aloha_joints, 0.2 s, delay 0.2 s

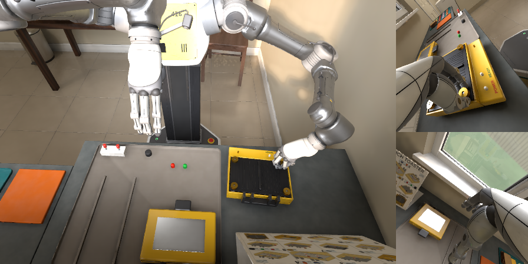R joints 106 40 -67 98 -104 94 -100, 561 38 443, 0 0 -100, 100 0 0, 104, tips 9 -10 133, 25 112 135, 7 113 135, -11 113 131. L joints 0 67 -5 109 99 -75 -64, 454 455 66, 1 1 -100, -18 98 0, 18, tips 16 -34 134, 25 -68 135, 7 -67 135, -10 -45 64. Torso joints 723. Base. Camera 949 150 836, -64 -3 -77, -4 100 0
[0.009, 1.175, -0.087, 1.898, 1.731, -1.307, -1.114, 0.17, 0.016, -0.034, 0.134, 0.025, -0.068, 0.135, 0.007, -0.067, 0.135, -0.010, -0.045, 0.064, 1.857, 0.691, -1.162, 1.706, -1.814, 1.635, -1.749, 1.00, 0.009, -0.010, 0.133, 0.025, 0.112, 0.135, 0.007, 0.113, 0.135, -0.011, 0.113, 0.131, 0.723, 0.000, 0.000, 0.000]

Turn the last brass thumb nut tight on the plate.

[0.222, 1.156, -0.233, 1.763, 1.829, -1.631, -1.537, 0.16, 0.016, -0.034, 0.134, 0.025, -0.068, 0.135, 0.007, -0.067, 0.135, -0.010, -0.044, 0.065, 1.859, 0.692, -1.161, 1.710, -1.812, 1.637, -1.745, 1.00, 0.009, -0.010, 0.133, 0.025, 0.112, 0.135, 0.007, 0.113, 0.135, -0.011, 0.113, 0.131, 0.723, 0.000, 0.000, 0.000]
